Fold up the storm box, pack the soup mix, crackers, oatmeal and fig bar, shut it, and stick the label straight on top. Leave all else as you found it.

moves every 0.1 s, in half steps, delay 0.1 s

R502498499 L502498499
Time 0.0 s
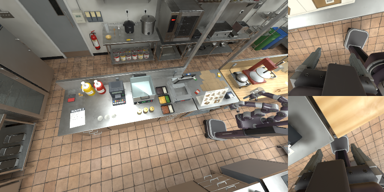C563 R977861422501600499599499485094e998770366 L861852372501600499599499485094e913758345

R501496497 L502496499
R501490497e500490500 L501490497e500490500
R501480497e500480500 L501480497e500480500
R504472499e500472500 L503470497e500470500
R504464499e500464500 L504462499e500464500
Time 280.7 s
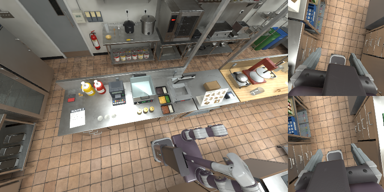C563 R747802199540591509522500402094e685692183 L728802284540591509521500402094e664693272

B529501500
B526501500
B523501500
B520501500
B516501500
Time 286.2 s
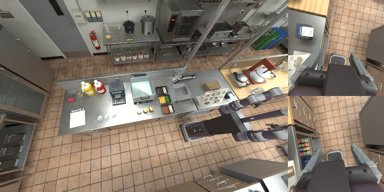C563 R928802291540591509521500402094e867692275 L910802376540591508520500402094e846693365

B561530500
B561530500
B557529500
B551526500
B545522500
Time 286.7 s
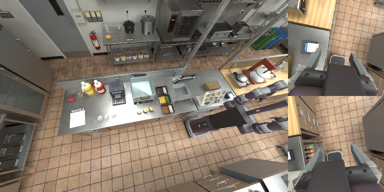C563 R954802311540591509521500402094e894692297 L935802396540591508520500402094e874693387

B537518500
B527514499
B516508499
hold
hold
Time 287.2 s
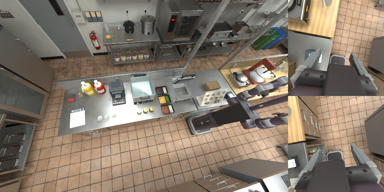C563 R971802325540591508520500402094e909692309 L953802410540591508520500402094e889692399

L494502496501496502500 B500500500
L489524510497474516500
L484552529493450530500
L479576543492436539500
L472590548492434539500
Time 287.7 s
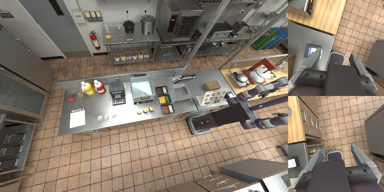C563 R971802325540591509520500402094e910692309 L951807412528595512537501407094e895695399

L466594548492434539500
L462592545494434538500
L462590545501436540500
L463592547509436539500
L466590548514438540500
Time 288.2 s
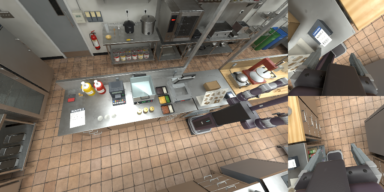C563 R971802325540591509521500402094e910692309 L944829423489599511578515439094e921713409

L466586543514438540500
L468574536514440540500
L473558526512444536500
L484532514508464523500
hold
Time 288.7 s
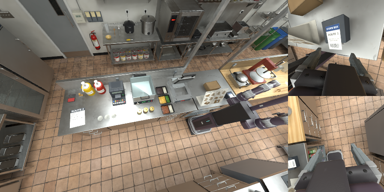C563 R971802325540591509521500402094e910692309 L935851434446584502584554495094e937741422

hold
L497498497502500499500
L499498498
hold
L499502498
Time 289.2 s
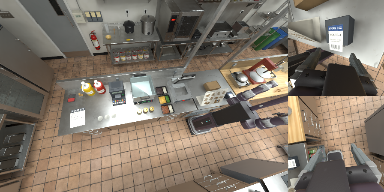C563 R971802325540591509520500402094e910692309 L934853434443582500582557501094e938744423

L496514489
L492530475500502500478
L489540468
L487544468499500498471
L485540480
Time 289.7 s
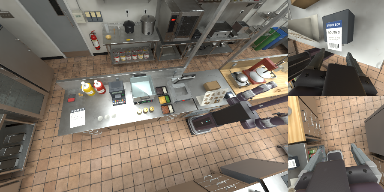C563 R971802325540591509520500402094e910692309 L933858431442582500582558501072e940748421

L480530492
L480524498
L483518500
hold
L496502499500500500497
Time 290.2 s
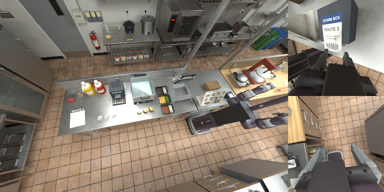C563 R971802325540591509520500402094e910692309 L929867428443582500582557501050e941754421

hold
hold
hold
L498498501500500500473
hold
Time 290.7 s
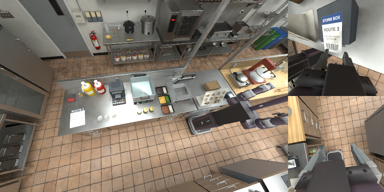C563 R971802325540591509520500402094e910692309 L929867428443582500582557501047e941754421

L497498499
hold
L499498498500500500480
hold
hold
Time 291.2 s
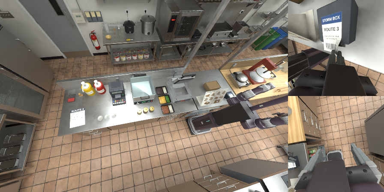C563 R971802325540591509520500402094e910692309 L929867428442581499581558501002e941754421

hold
hold
hold
hold
hold
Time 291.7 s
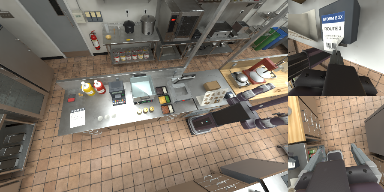C563 R971802325540591509520500402094e910692309 L929866428441581500581559502002e941754421

L499498504
L497490503
L493476504
L485462501
L475444500
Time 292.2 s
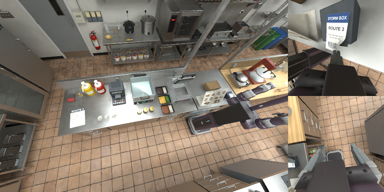C563 R971802325540591509520500402094e910692309 L928865428442582499582558501000e940751421

L464432500500502500500
L464424500
L466426501500496500500
L475454513504470499500
L484484529508444497500
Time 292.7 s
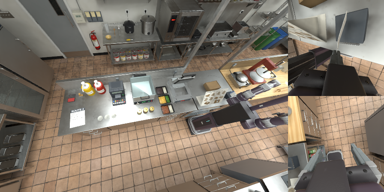C563 R971802325540591509520500402094e910692309 L921848428444583499583556501000e933734421

L490502546508430497500
L490506556509428497500
L488506563509428497500
L489506565511428496500
L489504565511428494500
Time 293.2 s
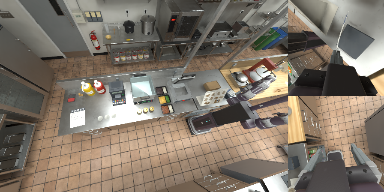C563 R971802325540591509521500402094e910692309 L918847440454585475568552551000e924734438

L487502566511430494500
L479500569509428497500
L471500569508428497500
L463500572506430498500
L459498571506430498500
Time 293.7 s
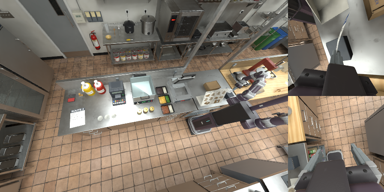C563 R971802325540591509521500402094e910692309 L914848458479589459523545586000e908736454

L453498571506430498500
L449496573506428498500
L446496571506428498500
L444496570506430498500
L429494569506430498500
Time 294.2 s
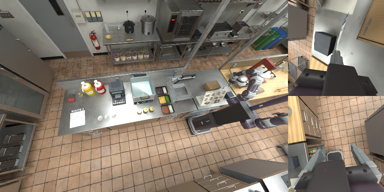C563 R971802325540591509521500402094e910692309 L902848478509591458466542584000e888738464

L410492569505430496500
L392488567502430495500
L381486566502430495500
L380486562502430495500
L385486559502430495500
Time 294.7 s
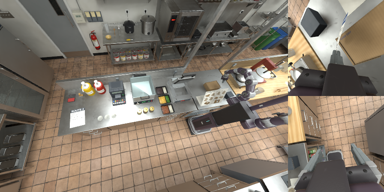C563 R971802325540591509521500402094e910692309 L879846496534591475423542548000e863739467

L403486550502430495500
L426490538502436495500
L459494523503458497500
L486496507
L500498500501498502500
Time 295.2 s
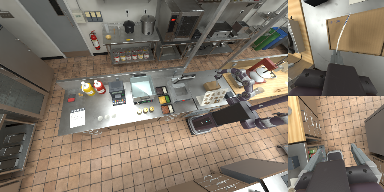C563 R971802325540591509520500402094e910692309 L856844508546589499411546501000e846741464

hold
hold
hold
hold
L503498497
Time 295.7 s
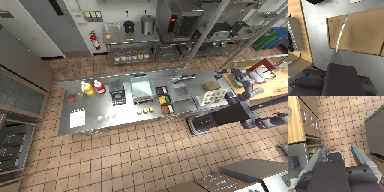C563 R971802325540591509520500402094e910692309 L856844508546589500411546500000e846741464

hold
hold
hold
L497504497500498500500
L492510494500494500500
L485518493500492500500
